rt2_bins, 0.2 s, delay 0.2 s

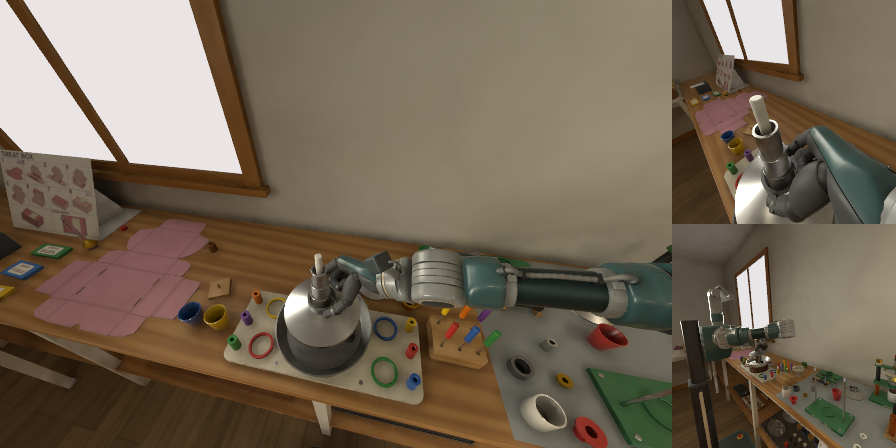R 364 98 201, -38 58 -72, 84 54 -1, 33, tips 14 14 124, 15 79 125, 6 45 63, -10 42 56, -22 42 51. Base. Camera 136 16 606, 73 18 -66, 23 -97 0

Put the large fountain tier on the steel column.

0 129 128 116 128 128 128 208 128 128 128 128 128 128 128 128 128 128 128 128 128 128 128 128 128 128
